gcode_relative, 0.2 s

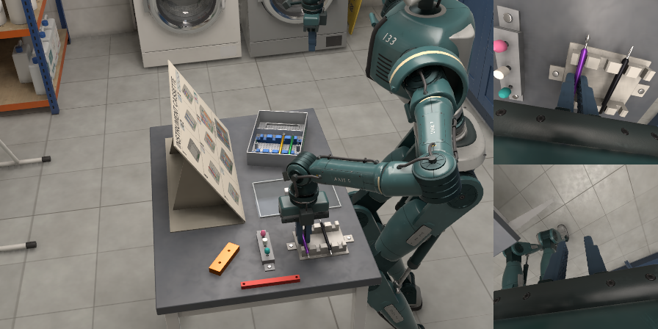R 292 -387 952, -1 0 -100, -14 -99 0, 26. L 347 405 845, 0 1 -100, -99 -16 0, 7. Base. Camera 385 1587 1968, 6 -79 -60, -100 -3 -5

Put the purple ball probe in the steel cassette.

T2 G91 G1 X0.0 Y-0.2 Z10.7 A0.0 B0.0 C0.0 S0.0
